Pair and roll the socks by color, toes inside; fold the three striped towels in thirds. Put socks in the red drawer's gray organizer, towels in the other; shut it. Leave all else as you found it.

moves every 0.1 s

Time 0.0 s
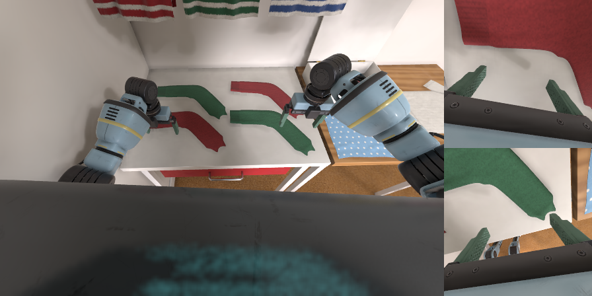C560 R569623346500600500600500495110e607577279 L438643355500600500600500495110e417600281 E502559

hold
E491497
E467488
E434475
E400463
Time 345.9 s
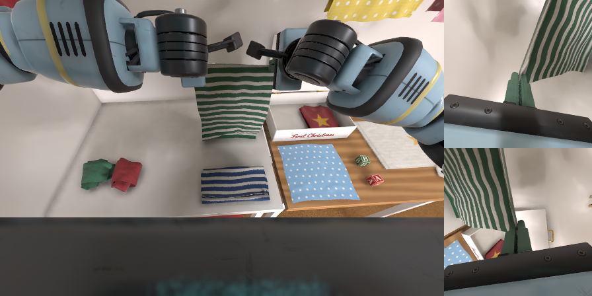C555 R534562360495555584497416555002e606557291 L483559357495555584503584445002e410525301 E500555

R501519481493500500500 L502519481493500499500e501504501
R501519481493500500500 L501520481493500499500e499503500
R501518481493500499500 L501519481493500500500
R501518481493500499500 L501518481493500500500
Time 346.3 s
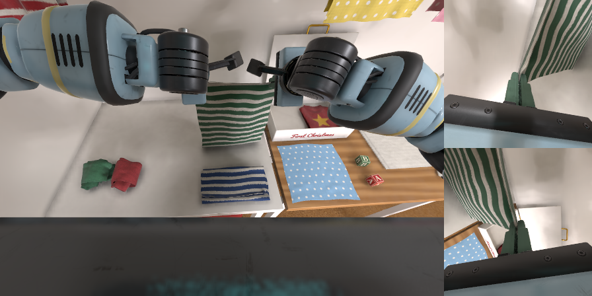C555 R534570352496563578497422563002e607559290 L483567349496563578504578437002e409527302 E500555

R501520481493500499500 L501521481493500500500
R501519481493500500500 L501519481493500499500
R501519481493500500500 L502519480493500499500
R501518481493500500500 L501519481493500500500
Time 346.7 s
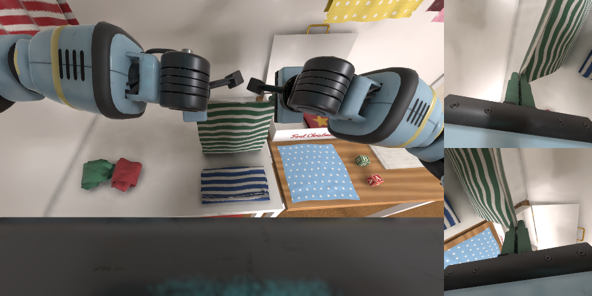C555 R534579343496570571496429570002e609563288 L484575340496570571504571430002e409531302 E500555

R501518481493500499500 L501519481493500500500
R502518481493500499500 L501519481493500499500
R501518480493500500500 L502519480493500499500
R501518480493500500500 L501519480493500500500
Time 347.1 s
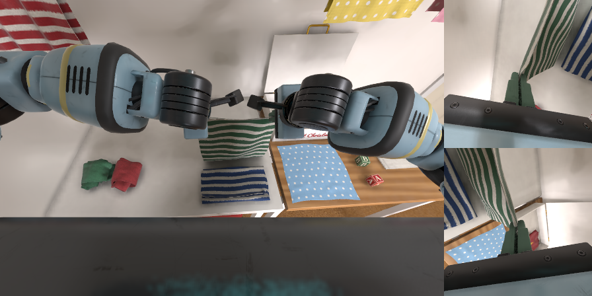C555 R535585336496576564496436576002e610566286 L484582333497576564504564424002e410536303 E500555

R501518481493500499500 L501519480493500500500e502507501
R501519481492500499500 L501520480492500500500e502507501
R501519480490500499500 L502520480490500499500
R501519479490500499500 L502520480489500499500
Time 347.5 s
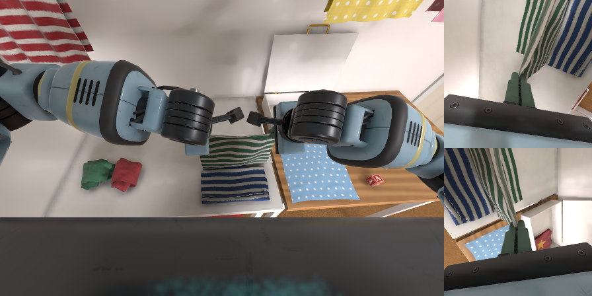C555 R535593327497583555495445583002e610569284 L484591324497583555504556417002e410539303 E500555

R501519479490500500500 L501519480490500499500
R502520479490500500500 L502520479490500499500
R502520479489500499500 L502520479490500499500
R501519479490500499500 L502520479490500500500
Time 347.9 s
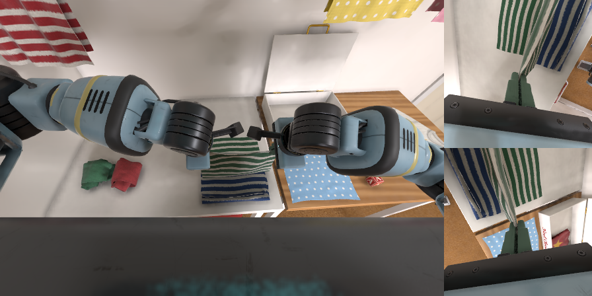C555 R536602318497591542495458590002e611572282 L485599316498591542505542410002e410545303 E500555

R501518480490500499500 L501519479490500500500
R501519479490500499500 L501519479490500499500
R501519479490500499500 L501519479490500499500
R501518479490500500500 L501520479490500499500
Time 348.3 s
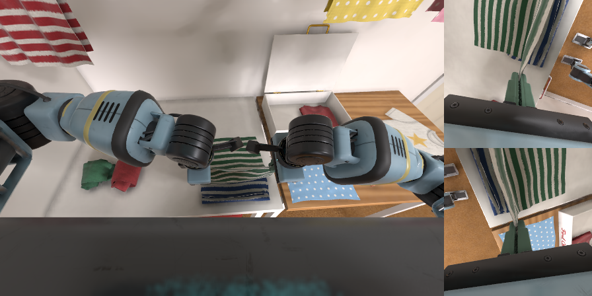C555 R536611308499596527495473596002e611576280 L486608305498596527505527404002e411551302 E500555

R502518479490500500500 L502520479490500499500e501511499
R502518479490500499500 L501519479490500499500
R501518479489500499500 L501518479490500500500
R501518480490500499500 L501518479490500500500
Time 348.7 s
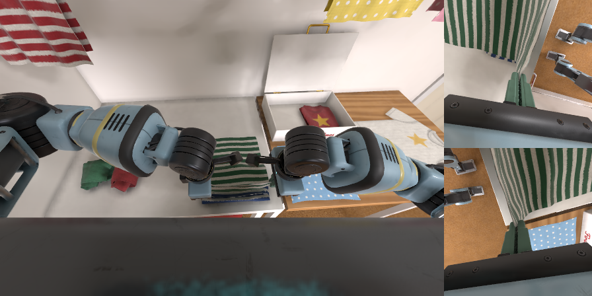C555 R537619299499599512495488599002e611580277 L486616296499599512506513401002e411556302 E500555

R501517481491500500500 L501518481490500499500
R501511488494500500500 L501511488494500499500
hold
R500500500 L500500499
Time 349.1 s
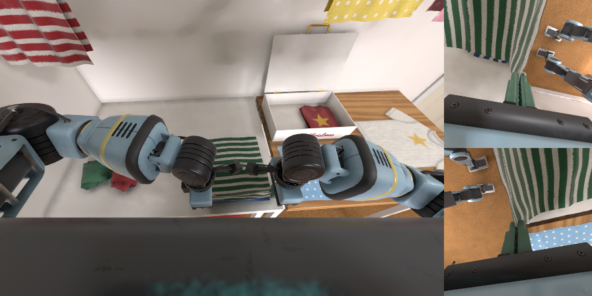C555 R537623293500600503495497600002e611582275 L486621291500600504506503400002e411560301 E500555

hold
hold
hold
R500499496 L500499496
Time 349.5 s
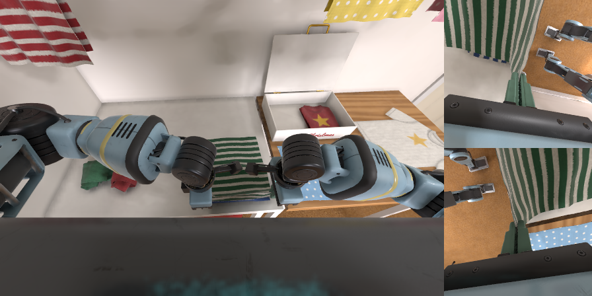C555 R537623293500600503495497600002e611582275 L486621291500600504506504400002e411560301 E500555

R501498492 L501498493
R501497490e503495501 L501498491
R500497491e503492503 L501498490
R500497491e503493503 L501498490
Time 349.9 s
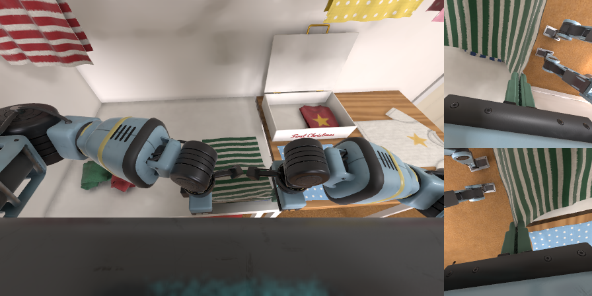C555 R537622290500600504495496600002e612580275 L487620287500600504506504400002e412561301 E500555

R501497490e503494502 L501498491
R501498490e502496500 L501498491
R501497491e501499499 L501497491
R501497491 L500498491
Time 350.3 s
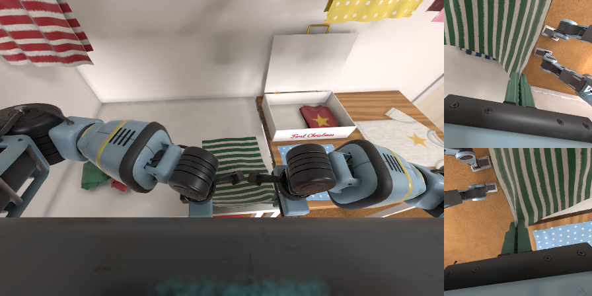C555 R537621286500600504495496600002e613579275 L487619283500600504505504400002e413561301 E500555

R501498491 L500498491
R500498495 L501498494
hold
hold
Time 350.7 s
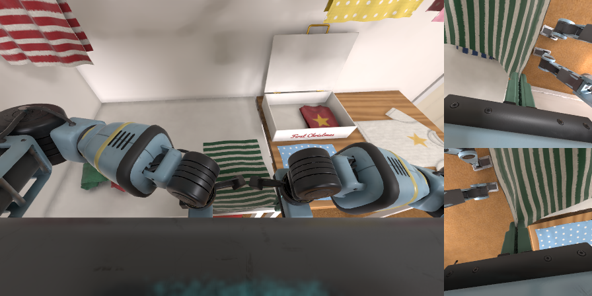C555 R538620283500600503495497600002e614579275 L487619281500600504505504400002e414561301 E500555

hold
hold
R500497500e500495503 L500498500
R500494501e501490506 L500496501499500500500
R499497507498500500500e501487507 L499498508498500500500
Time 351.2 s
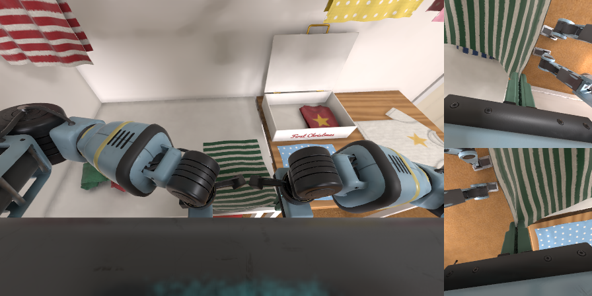C555 R537619284500600503495497600002e614577276 L487618281500600503505503400002e414561301 E500555

R499502513497500500500e499491506 L498502515497500500500
R499504518497500500500 L499504518497500500500
R499504518497500500500 L499504518497500500500
R499503518497500500500 L499503518497500499500
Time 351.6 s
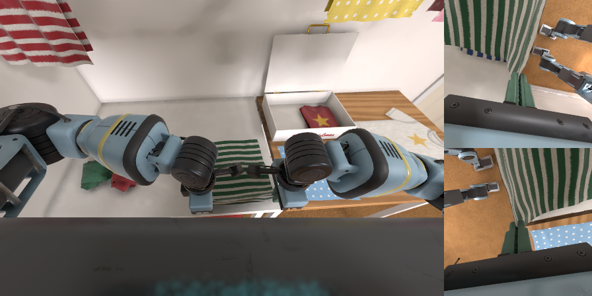C555 R537620290500600499495501600002e613575278 L487619288500600499505499400002e411560301 E500555

R499504517497500500500 L498504518497500499500
R498505517494500500500 L498505517495500500500
R498505516492500500500 L499505516493500500500
R499507515493500499500 L499508514492500499500
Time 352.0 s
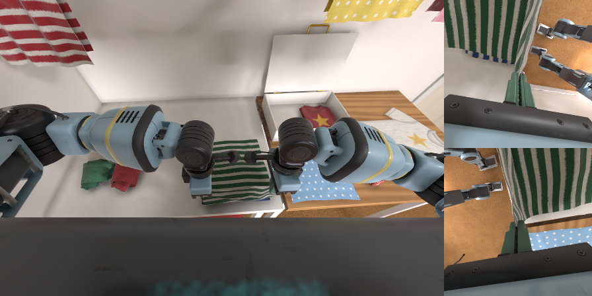C555 R537622298500600490494510599002e611575281 L486621295500600491505491401002e410561300 E500555

R500510513494500499500 L499511513493500499500
R499512512494500500500 L499512512494500500500
R499512512494500500500 L499512512495500500500
R499512512494500500500 L499512512495500500500
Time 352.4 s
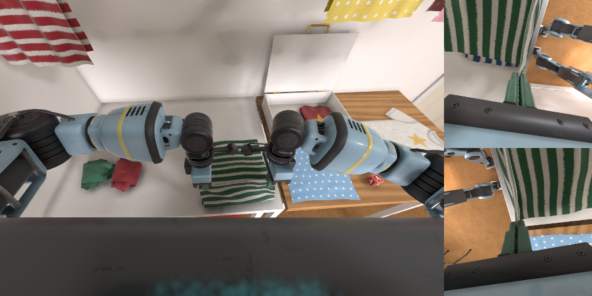C555 R536627303501598481494519598002e607576283 L486626301501598482505482402002e410563299 E500555

R499512512494500500500 L499512512495500499500
R499512512495500499500 L499512512494500499500
R499511512495500499500 L499512512494500500500
R499512512494500500500 L499512512494500500500
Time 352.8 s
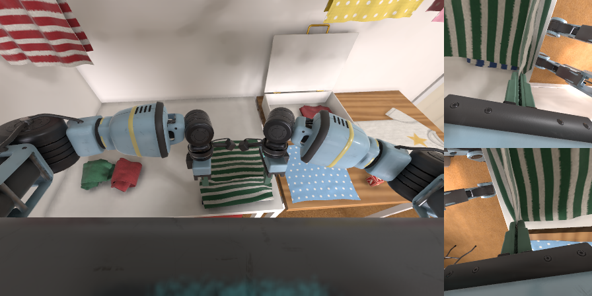C555 R536632308501597474495526596002e603577285 L486630305502597474505474404002e412566299 E500555

R499513513494500500500 L499512513494500500500
R499514513494500500500 L499513514494500499500
R499513513494500500500 L499514513494500499500
R499513514493500499500 L499514513494500500500e513504502
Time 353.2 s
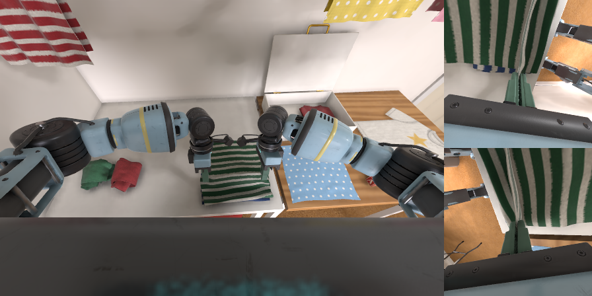C555 R536637313501594465495535594002e597579287 L485636311502594465505465406002e416570299 E500555

R499513514493500499500 L499513513494500500500
R499513514494500500500 L499513514494500500500
R499513513494500500500 L498513513494500500500
R499513513494500500500 L499513513494500500500
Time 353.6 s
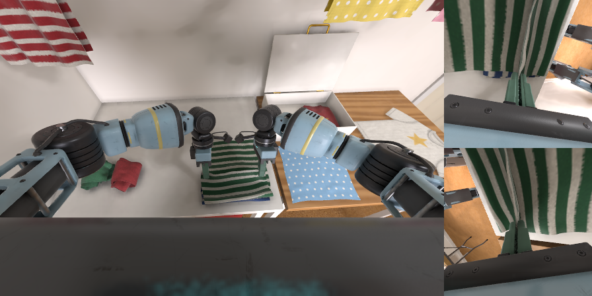C555 R535644320502589455495545589002e588580291 L485642317502589455505455411002e423572300 E500555

R499512513494500499500 L499512512494500500500
R499507508 L500507508
L500503503499500500500
R500500500
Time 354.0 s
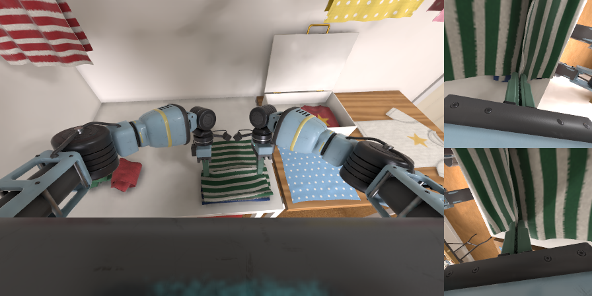C555 R535647323503587450495550586002e581581293 L485646321502587450505450413002e429574300 E500555

hold
hold
hold
R500500502
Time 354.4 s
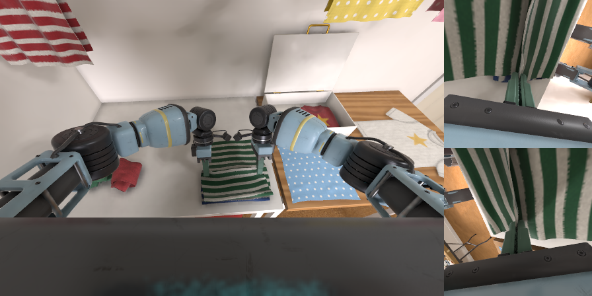C555 R535647323503587450495550587002e581581293 L485646321502587450505450413002e429574300 E500555

R501500505
R501500507
R500500507
R500500504
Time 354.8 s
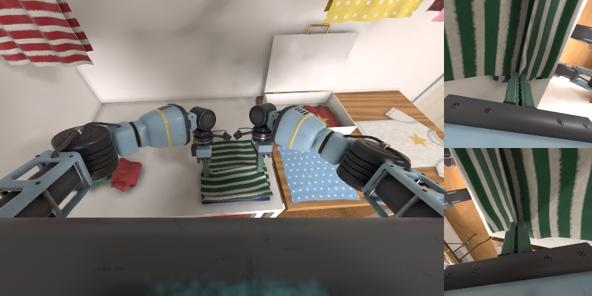C555 R535647325503587450495550586002e579580294 L485646321502587450505450413002e429574300 E500555

hold
hold
R500497501500500500532 L500497501500500500532
R500494503 L499494502
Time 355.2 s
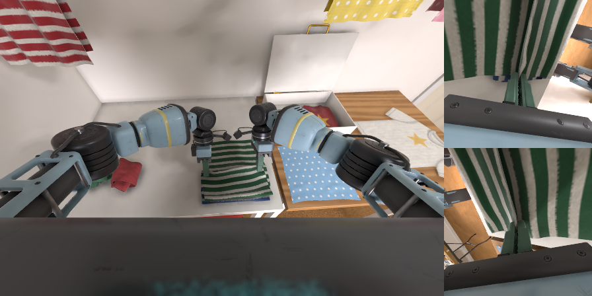C555 R535647326503587450495550587009e579580294 L485645321502587450505450413010e429574300 E500555

R500493504 L499493504
R499494505 L500495505
R499496506 L500495506
R499497507 L500496507501500500500
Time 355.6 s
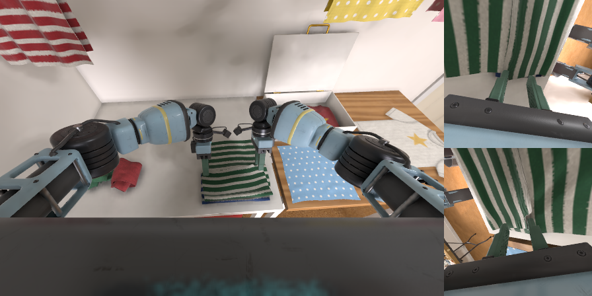C555 R535644328503587450495550587034e578578295 L485643323502587450505450413034e430572300 E500555

R500497507501500501500 L500497507
R500496508 L500497507501500500500
R500496508502500500500 L500496507501500500500
R499496507 L500496507501500500500
